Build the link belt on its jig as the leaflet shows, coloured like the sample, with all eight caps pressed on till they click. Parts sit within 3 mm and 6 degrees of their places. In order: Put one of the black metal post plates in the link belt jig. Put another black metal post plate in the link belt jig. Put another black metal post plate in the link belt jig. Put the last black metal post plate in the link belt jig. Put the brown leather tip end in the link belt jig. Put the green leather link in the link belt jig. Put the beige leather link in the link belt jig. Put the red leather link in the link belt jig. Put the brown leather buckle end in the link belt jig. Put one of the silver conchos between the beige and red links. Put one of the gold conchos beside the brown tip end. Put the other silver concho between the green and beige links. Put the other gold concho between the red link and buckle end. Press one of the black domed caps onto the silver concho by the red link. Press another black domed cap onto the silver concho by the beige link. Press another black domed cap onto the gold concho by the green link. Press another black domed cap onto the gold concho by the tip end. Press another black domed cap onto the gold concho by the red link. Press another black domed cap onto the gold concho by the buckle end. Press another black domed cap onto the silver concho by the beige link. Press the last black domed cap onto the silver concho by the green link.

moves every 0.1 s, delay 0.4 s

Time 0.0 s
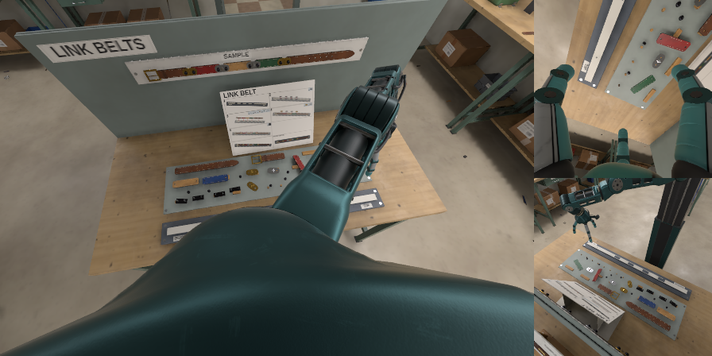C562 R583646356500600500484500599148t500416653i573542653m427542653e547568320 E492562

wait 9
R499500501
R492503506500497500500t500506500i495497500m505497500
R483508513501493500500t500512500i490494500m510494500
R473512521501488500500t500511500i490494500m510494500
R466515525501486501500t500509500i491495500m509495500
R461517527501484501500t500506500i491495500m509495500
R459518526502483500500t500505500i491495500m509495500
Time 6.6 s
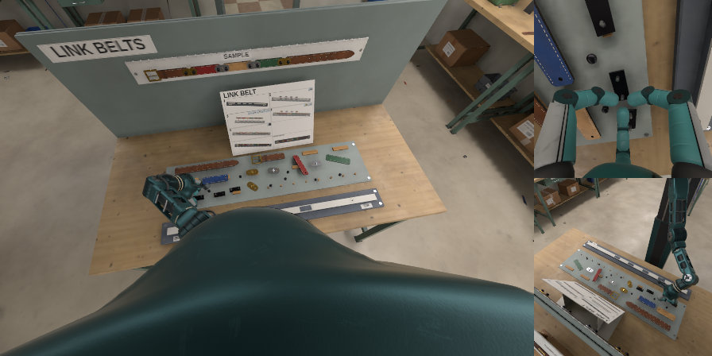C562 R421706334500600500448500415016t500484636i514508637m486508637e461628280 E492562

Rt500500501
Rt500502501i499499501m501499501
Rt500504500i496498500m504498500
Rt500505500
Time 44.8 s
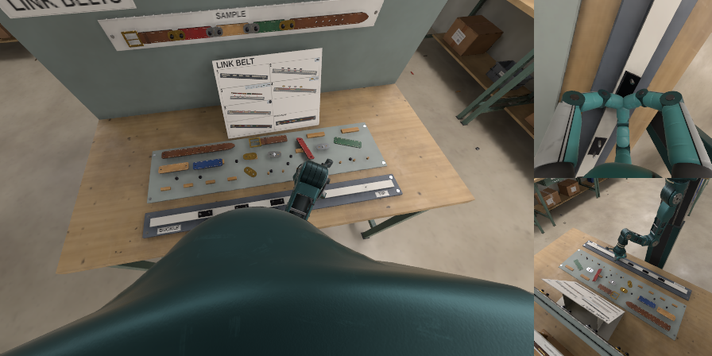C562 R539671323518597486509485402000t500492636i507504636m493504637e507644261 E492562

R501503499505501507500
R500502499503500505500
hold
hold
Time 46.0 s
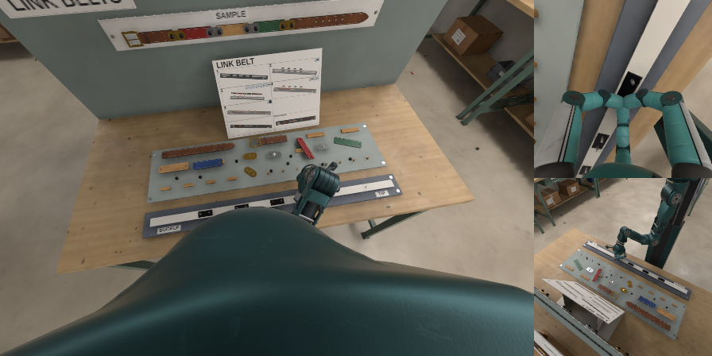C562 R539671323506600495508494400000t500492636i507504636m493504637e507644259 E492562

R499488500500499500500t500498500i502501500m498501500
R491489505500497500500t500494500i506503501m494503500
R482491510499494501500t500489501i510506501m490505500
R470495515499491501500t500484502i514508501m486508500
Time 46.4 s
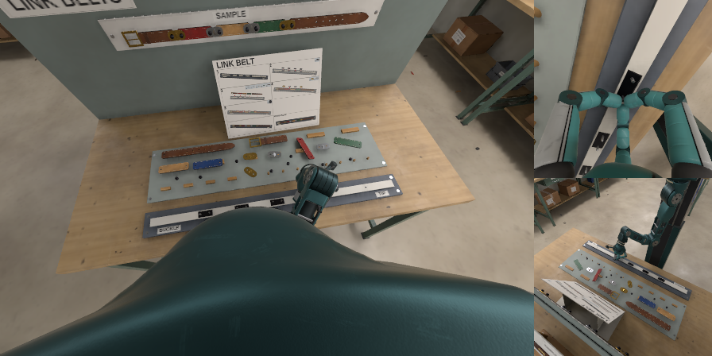C562 R539670323508600495508494400007t500488636i510506636m490506637e507644258 E492562

R461498519499489501500t500484503i516509504m484509504
R455500522500487501500t500488505i512507506m487507506
R452500524500486502500
R451500524500486502500m497502503
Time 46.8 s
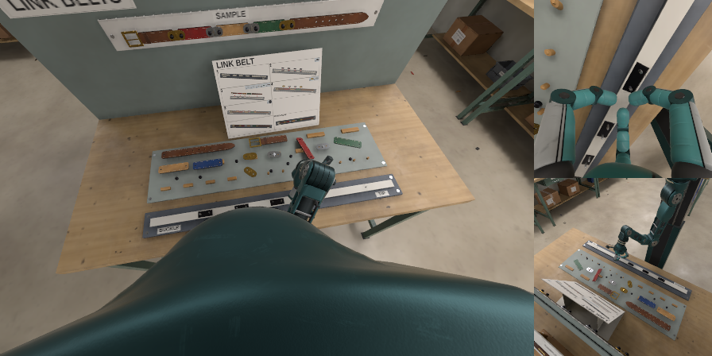C562 R534666325507600495514494401025t500479637i518510637m482510637e508644261 E492562

R452500524500486502500
R452500523500485503500
R452500524500485503500
R452500524501486503500t500499500
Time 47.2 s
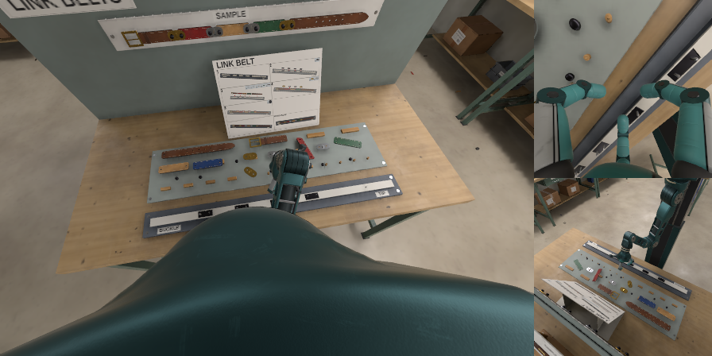C562 R515666334507600495532493406056t500464642i531518642m468518642e505643265 E492562

R452500524501486502500t500499501
R452499523501486502500
R452499524501486502500
R452500524501486503500
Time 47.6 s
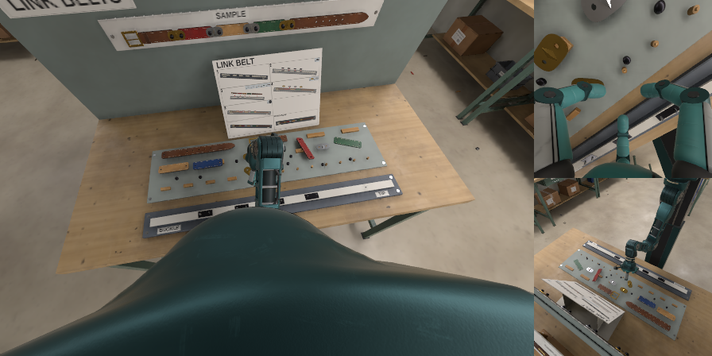C562 R495666344505600496551494414057t500464642i532518643m468519643e502641273 E492562

R452500524501485503500
R452500523501485502500
R452499523501486502500
R453499524501486502500
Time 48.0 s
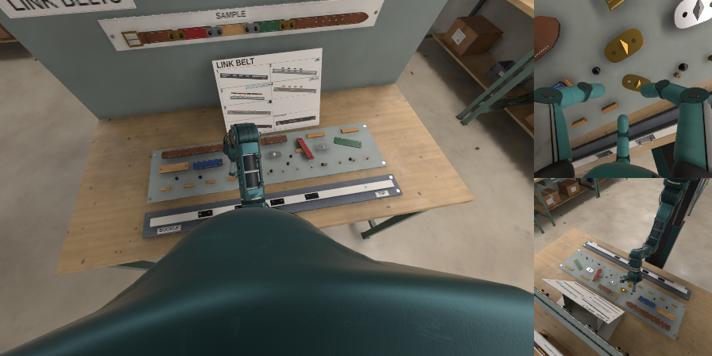C562 R475666354504600498567496426057t500463643i532518643m468519643e496637282 E492562

R452500524501486502500
R452500524501486502500
R454501523501486501500
R461505520501488501500
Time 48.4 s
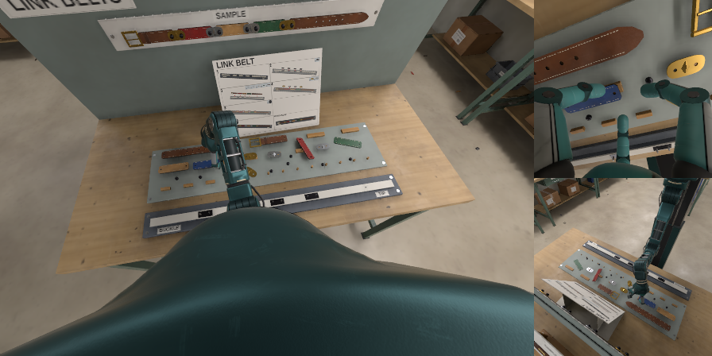C562 R455666363502600499581498442057t500463643i532518643m468519643e488631293 E492562

R469510516501491501500
R481510510501494501500
R491507506501497501500
R497504503501498501500
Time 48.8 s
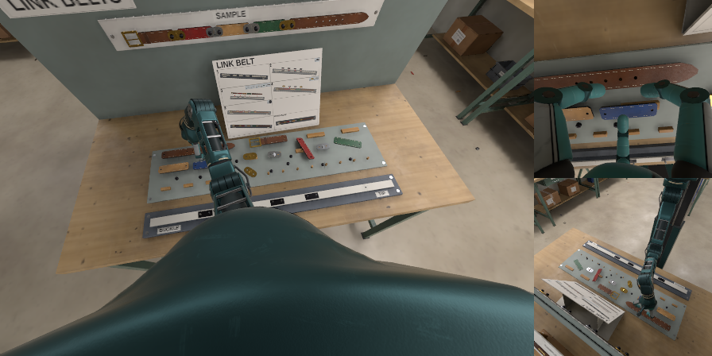C562 R436666372501600499591499459057t500463643i532518643m468519643e478620304 E492562

R499502501
R499500501
hold
hold
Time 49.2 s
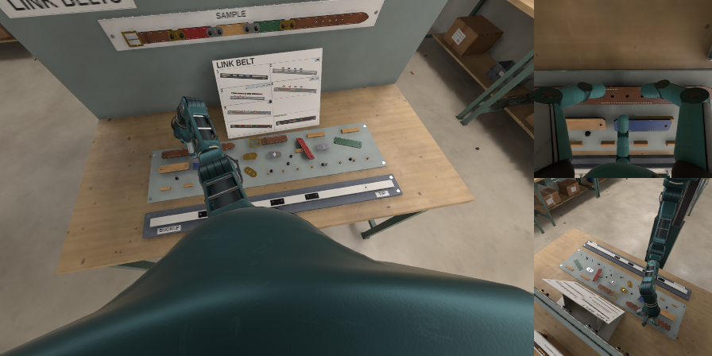C562 R428670376500600500594499466057t500463643i532518643m468519643e473611310 E492562

hold
R501502501
R501505503
R501506503
R500505502500501500500
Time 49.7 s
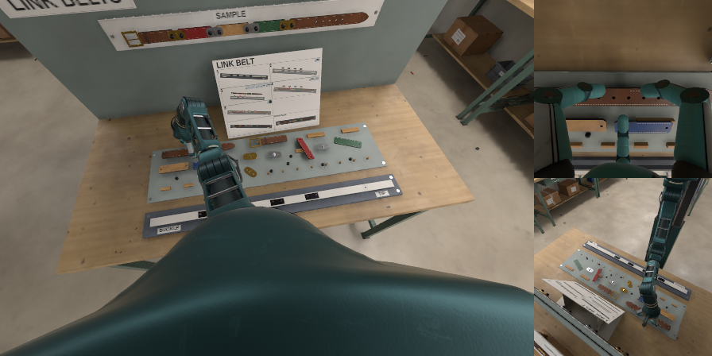C562 R428670376500600500594500467057t500463643i532518643m468519643e472610310 E492562

R500507501
R500509500t500502498i499499498m501499498
R500508500t500503499i497498499m503498499
R500505500t500501498i499500498m501499498
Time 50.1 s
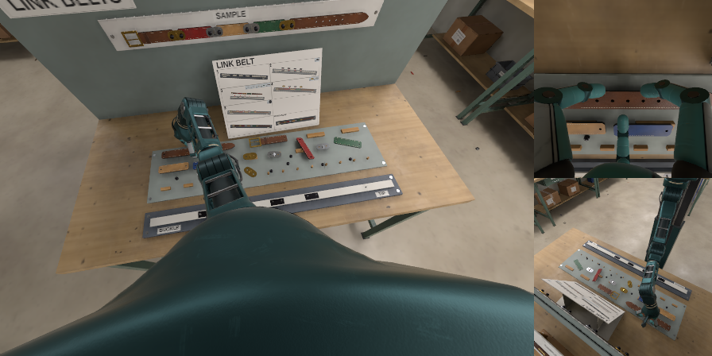C562 R428672377500600500594500467057t500463643i532518643m468519643e472609311 E492562

R500502500t500501500i498499500m502499500
Rt500503499i496498499m504497499
Rt500500498i499499496m501499496
Rt500503495i498499496m500500498
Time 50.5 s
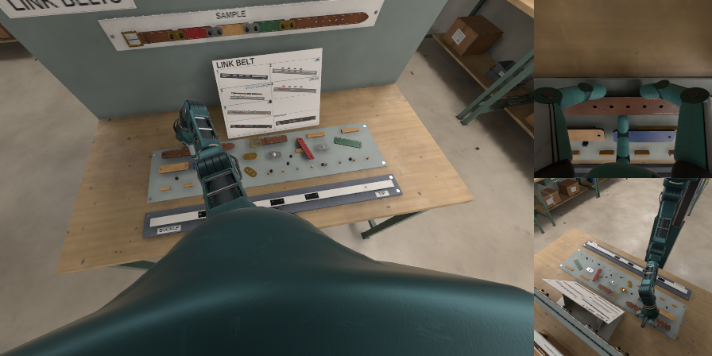C562 R428675377500600500594500466054t500465642i531518642m469518642e472608312 E492562

Ri503502501m498501501
Rt500503497m498501502
Rt500502499
Rt500502500
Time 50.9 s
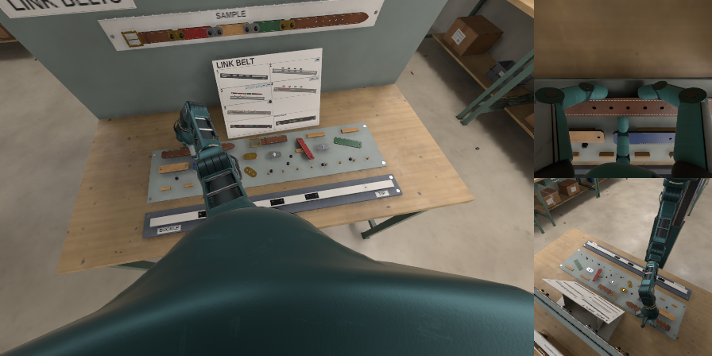C562 R428675377500600500594500466049t500467641i528516640m471517641e472608312 E492562

Rt500502500
Rt500498501i498499499m502499499
Rt500499500i495497498m505497498
Rt500500501i494497498m506497498
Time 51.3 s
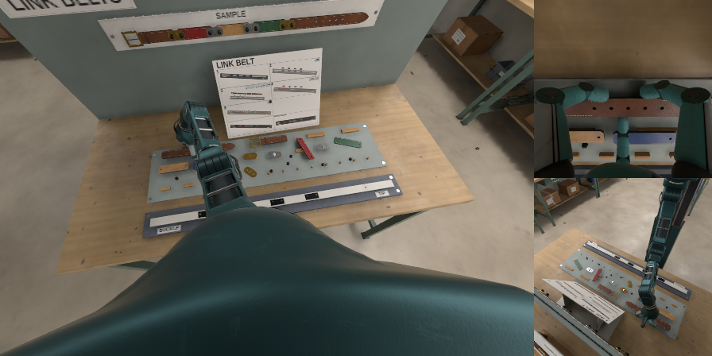C562 R428675377500600500594500466051t500470637i531518641m469518641e472608312 E492562

Rt500501500
hold
hold
hold
hold
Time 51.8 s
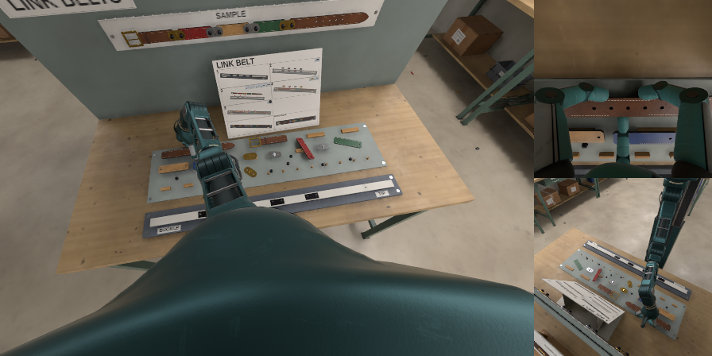C562 R428675377500600500594500466047t500469637i528516640m471517640e472608312 E492562

R500497500
R500493500
R500490500
R500487500
R500479500
R500472499
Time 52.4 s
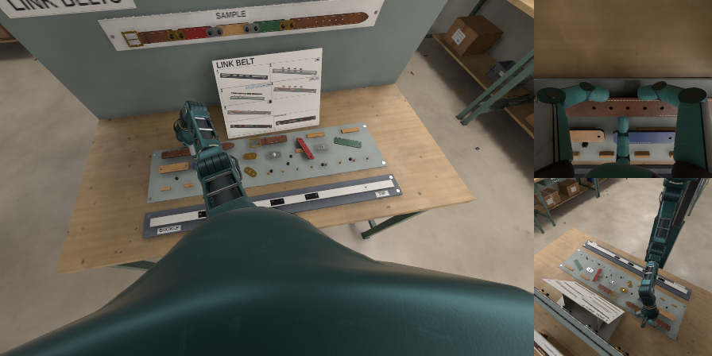C562 R428675377500600500594500466047t500469637i527516640m472516640e472608312 E492562

R500479499
hold
R500499500
hold
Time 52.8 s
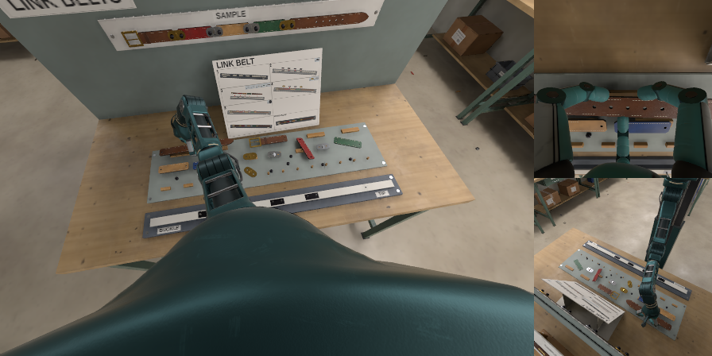C562 R428668377500600500594500466046t500470637i527516640m472516640e472609311 E492562

B500500499
B497500492
B492500478
R501499500 B487500462
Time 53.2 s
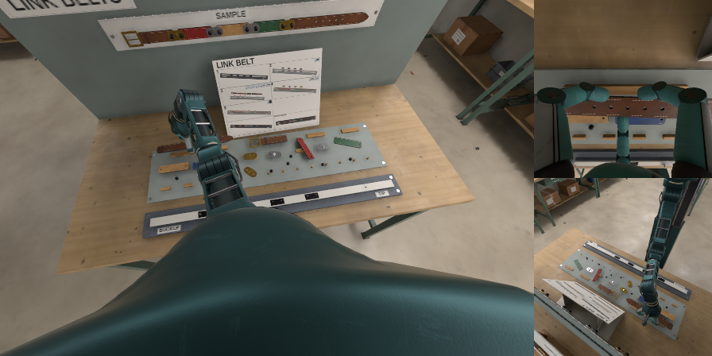C562 R428664377500600500594500466046t500470637i527516640m472516640e472609311 E492562

R502498499 B482501447
R503498499 B478501436
B475502428
R501500500 B474502425
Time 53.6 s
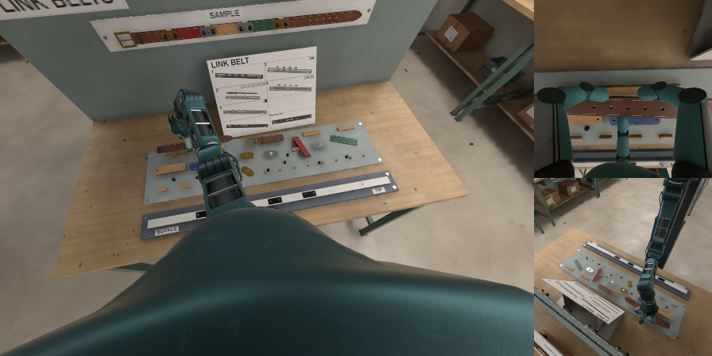C562 R428664377500600500594500466046t500470637i527516640m472516640e471609311 E492562

B474502425
B475502431
B478501438
R499500500 B482501450
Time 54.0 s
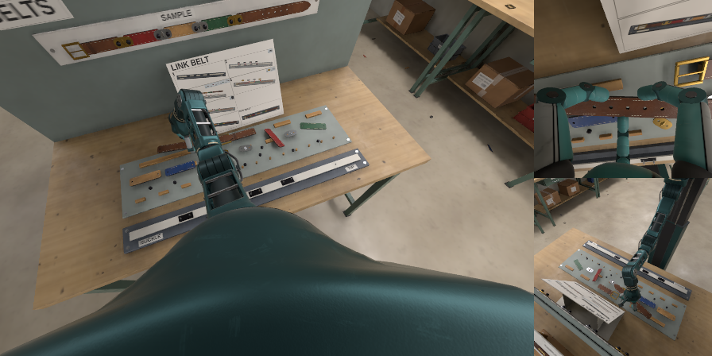C562 R428664377500600500594500466046t500470637i527516640m472516640e469609311 E492562

B487501463
R498501500 B492500478
hold
R498500500
